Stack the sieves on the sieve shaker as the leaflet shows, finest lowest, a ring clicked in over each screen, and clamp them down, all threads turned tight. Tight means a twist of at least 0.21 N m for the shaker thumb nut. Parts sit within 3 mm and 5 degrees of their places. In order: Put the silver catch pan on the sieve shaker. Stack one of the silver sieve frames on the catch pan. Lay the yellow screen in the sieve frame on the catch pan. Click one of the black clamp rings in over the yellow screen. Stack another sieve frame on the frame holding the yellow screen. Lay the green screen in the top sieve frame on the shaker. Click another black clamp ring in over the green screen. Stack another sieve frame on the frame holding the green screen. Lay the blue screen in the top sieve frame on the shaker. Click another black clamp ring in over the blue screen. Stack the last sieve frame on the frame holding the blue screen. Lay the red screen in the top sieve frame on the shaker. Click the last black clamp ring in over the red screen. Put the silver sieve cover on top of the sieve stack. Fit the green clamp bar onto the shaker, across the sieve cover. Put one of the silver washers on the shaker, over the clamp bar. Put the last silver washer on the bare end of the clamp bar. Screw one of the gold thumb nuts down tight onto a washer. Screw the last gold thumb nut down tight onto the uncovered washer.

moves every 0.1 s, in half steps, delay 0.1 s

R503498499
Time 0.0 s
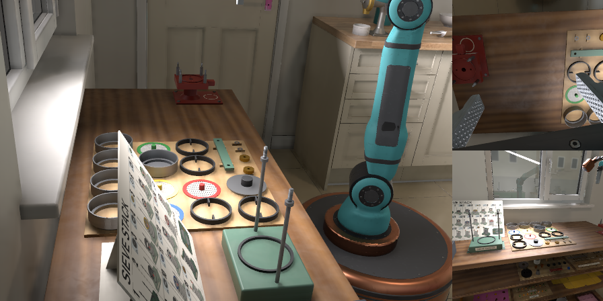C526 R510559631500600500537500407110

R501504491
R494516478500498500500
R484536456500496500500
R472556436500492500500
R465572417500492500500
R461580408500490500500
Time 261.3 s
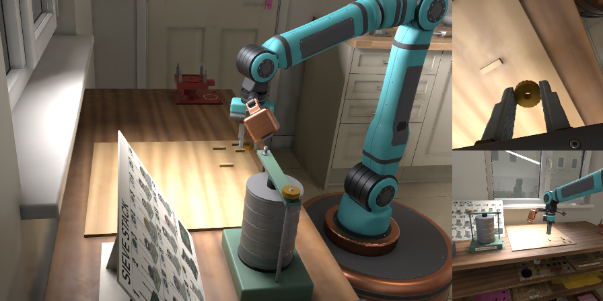C526 R526640541500600500600500493028

R503460442500452500500
R502460441498450499500
R502460441498450499500
R502458441498450499500
R503458439500452500500
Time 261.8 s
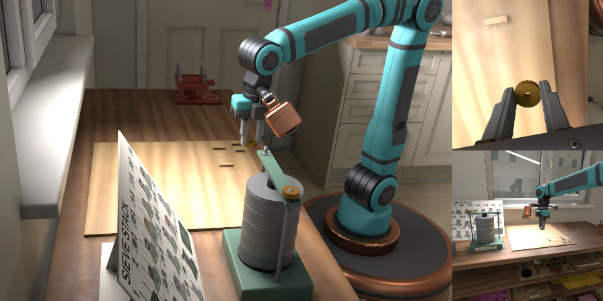C526 R526632528500600500596500529028

R503458439500452500500
R503460439500450500500
R502460441498450499500
R503460442498450499500
R502458441500452500500
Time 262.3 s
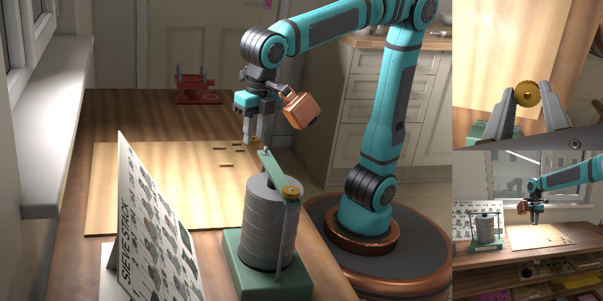C526 R526623516500600500579500561028

R502460441500452500500
R502460441500450500500
R502458441498450499500
R502458441500450500500
R502460441500452500500
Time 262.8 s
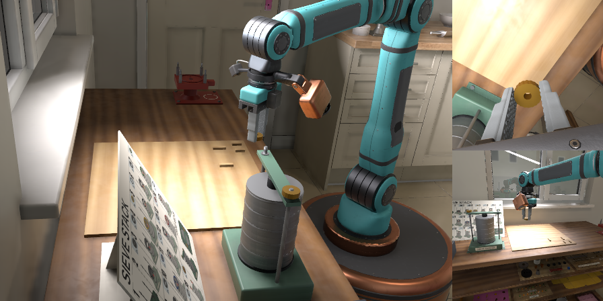C526 R527615503500600500552500585028

R503460442500452500500
R501458443500452500500
R501458443500450500500
R502458441500450500500
R502460441498450499500
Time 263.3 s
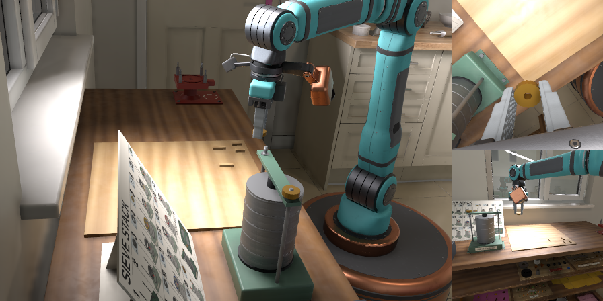C526 R526607490500600501519499598028

R502460441498450499500
R501458443498450499500
R502458444500450500500
R503458442499452502500
R503460442499452502500
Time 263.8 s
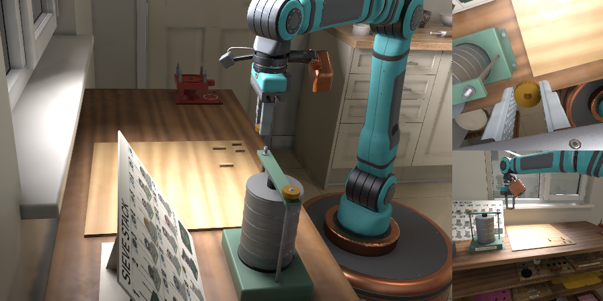C526 R527599478500600500483500598028

R501460443499452502500
R501460443500450500500
R501460445500452500500
R502462448500456500500
R502470460500466500500
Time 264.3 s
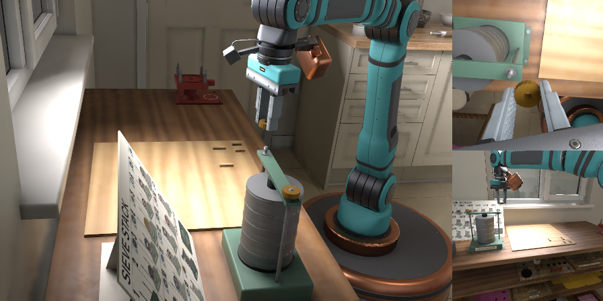C526 R527591465500600500449500586028

R503478471498476499500
R501486487498486499500
hold
R502494501
hold
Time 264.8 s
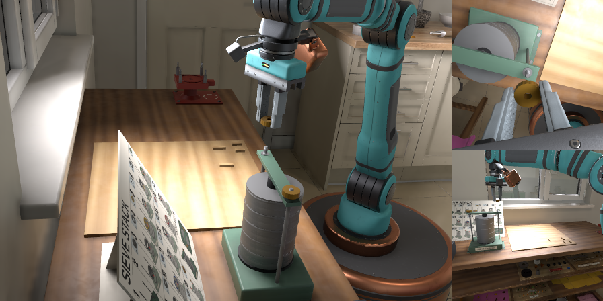C526 R527588460500600500437500578028

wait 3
R500496504
hold
hold
R501510505
R502526504
R502546504
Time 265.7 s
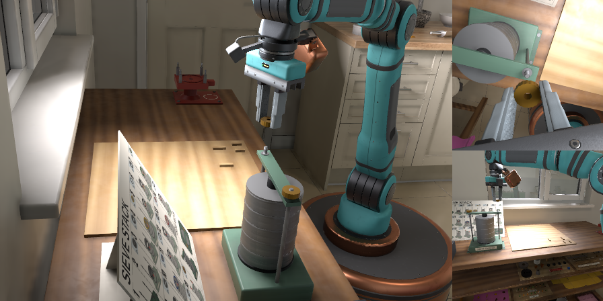C526 R527589460500600500437500578028

R502554504
R502548504
R502536504
R501522503
R501516503
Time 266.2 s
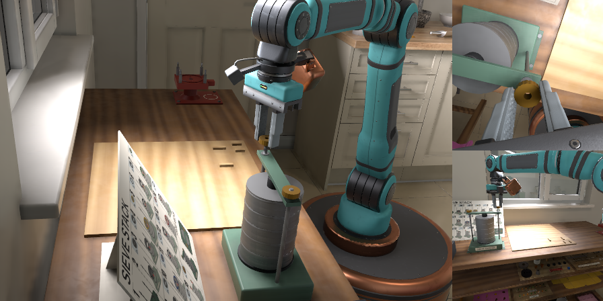C526 R527599460500600500437500578028

R501514503
R501518503
hold
R500516504
R501500505502500501500
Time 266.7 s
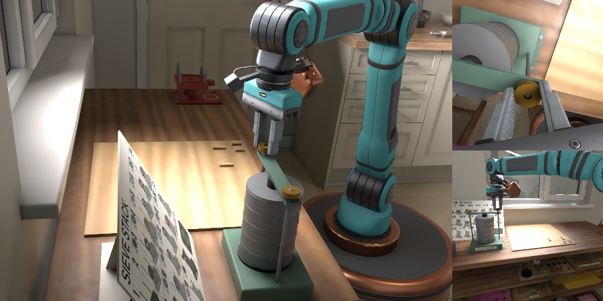C526 R527602460500600499437501578029

hold
hold
R501500505502546501500
R501500505502592501500
R501500505502632501500
R501500505502642501500
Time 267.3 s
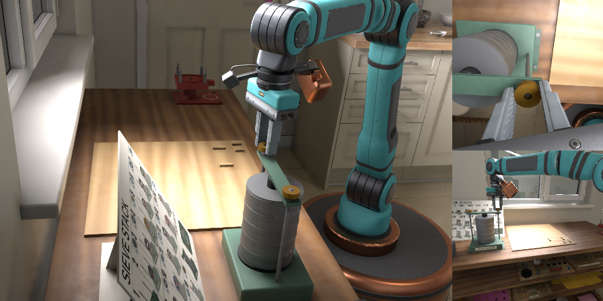C526 R527602460500600500463500593028

R501500505501644498500
R501500505501644498500
R501500505501644498500
R501500505500644500500
R501500505500644500500
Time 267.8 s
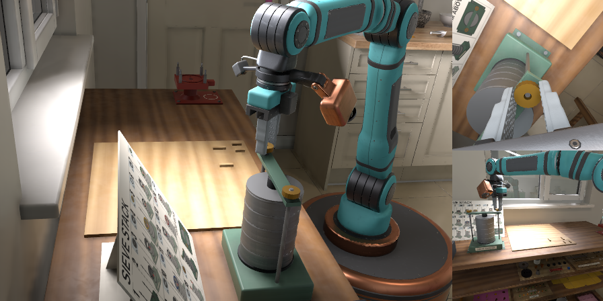C526 R527602460500600500562500579028

R501500505500646500500
R500500504500646500500
R500500504500646500500
R500500504500644500500
R500500504500644500500
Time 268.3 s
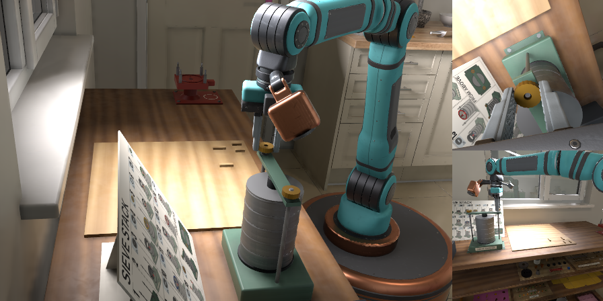C526 R527602460500600500599500486028

R500500504500644500500
R500500504500644500500
R500500504500644500500
R500500504500644500500
R500500504500644500500
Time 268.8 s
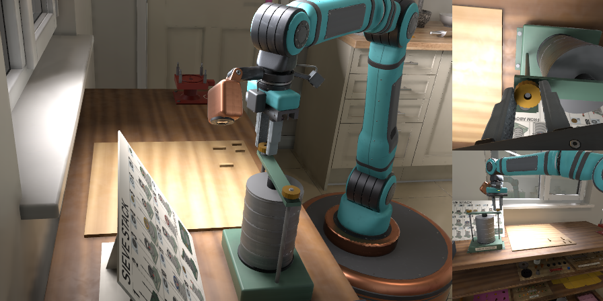C526 R527602460500600499538499408028

R500500504503646499500
R500498504503646499500
R500498504503646499500
R499498506502644501500
R499498506502644501500
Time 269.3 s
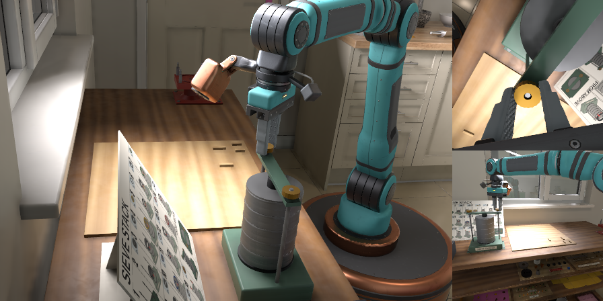C526 R527602460500600499439499421028

R499498506503644499500
R499498506503644499500
R499498506501644498500
R500498507501636498500
R500498507501598498500
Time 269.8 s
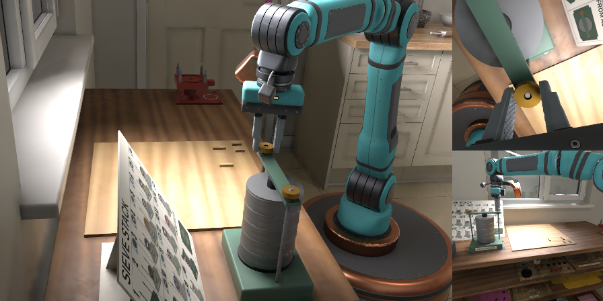C526 R527602460499600499401500513028

R500498507501554498500
hold
hold
hold
R501498505503500499510
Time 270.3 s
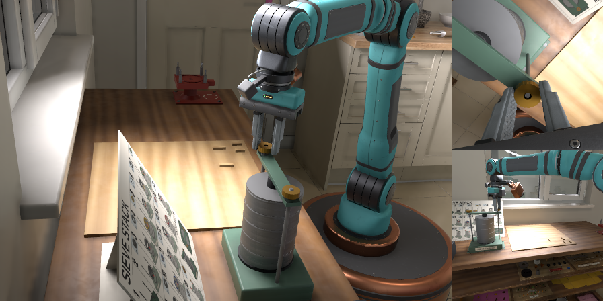C526 R527602460500600499410500544028

hold
R501498503500492500500
R502498501500454500500
R501496503500410500500
R501496503500374500500
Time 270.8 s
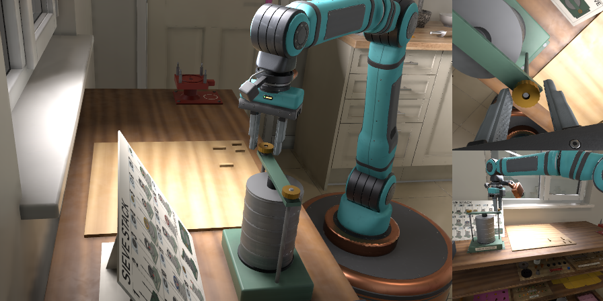C526 R527602460500600500406500533038

R501496503500360500500
R501496503500356500500
R502496504500356500500
R501498503498356499500
R501498503497358501500
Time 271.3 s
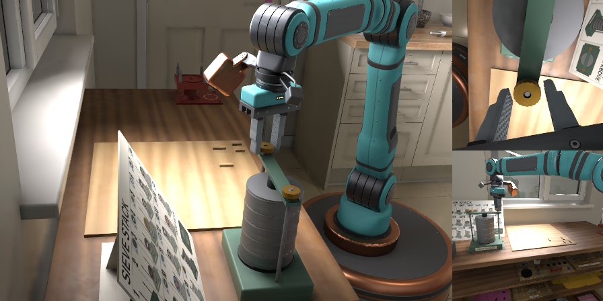C526 R527602460500600500422501437038

R501498503497358501500
R502496504499358502500
R502496504500356500500
R501496503500356500500
R501498503498356499500
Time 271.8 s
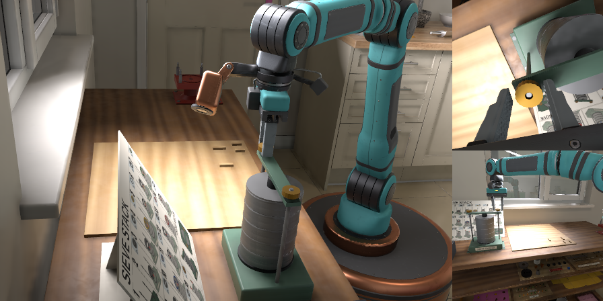C526 R527602460500600501515501401038

R501498503498358499500
R501496503498358499500
R501496503498358499500
R501496503498358499500
R501498503498358499500
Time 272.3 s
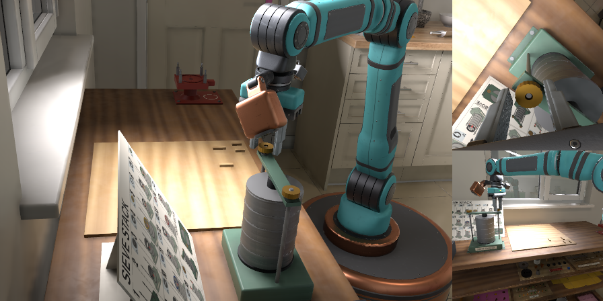C526 R527602460500600500593500463038

R501498503500356500500
R501498503500356500500
R501496503500356500500
R501496503501358498500
R501496503501358498500
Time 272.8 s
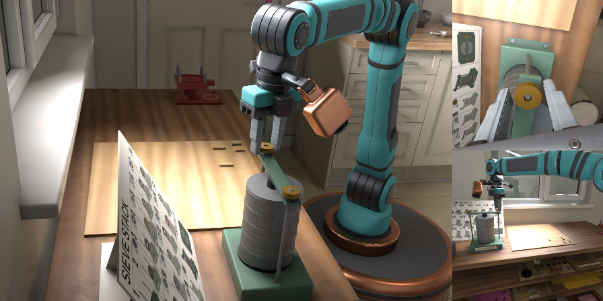C526 R527602460499600500578500562038

R502498501501358498500
R502498501500358500500
R501496503500364500500
R501496503500402500500
hold
